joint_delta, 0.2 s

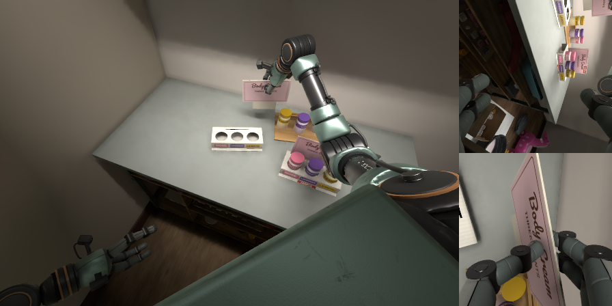R joints 33 35 85 32 -88 31, 649 -464 989, 52 -5 -85, 70 -56 45, 0, tips 0 0 141, 12 14 147, -12 14 147. L joints -28 33 132 83 -66 111, 314 107 919, 18 -87 -47, 4 -47 88, 100, tips 0 59 145, 12 -58 147, -12 -58 147. Torso joints 712. Base. Camera 118 -34 1464, 52 -26 -81, -45 -89 0

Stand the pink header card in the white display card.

R481447567452459520501t500506497i500495498m500495498 L500500500500500500501t500500500i500500500m500500500
